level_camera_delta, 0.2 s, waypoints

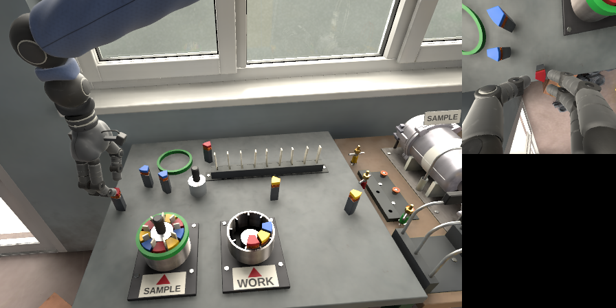R -333 491 501, 1 100 0, -17 0 -98, 31, tips 0 -28 177, 15 26 179, -15 26 179. Base. Camera 593, -2 63 77, 100 4 0

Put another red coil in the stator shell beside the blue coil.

R500502499500500500501t500499500i500501500m500500500 B500500500
